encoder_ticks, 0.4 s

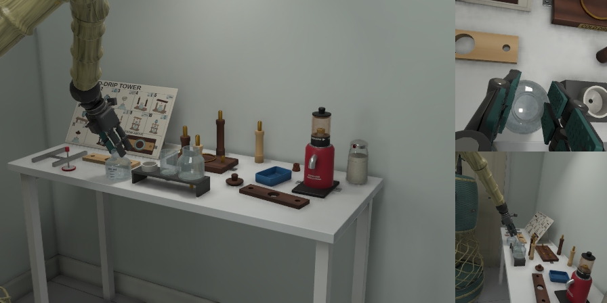R joints 135 22 39 133 65 37 96, 614 -20 102, 45 18 -88, 38 -93 0, 37. Torso joints 510. Camera 122 -1739 631, 43 85 -30, 89 -45 0
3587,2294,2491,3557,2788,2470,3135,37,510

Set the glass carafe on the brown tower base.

3662,2294,2494,3547,2921,2448,3047,32,510
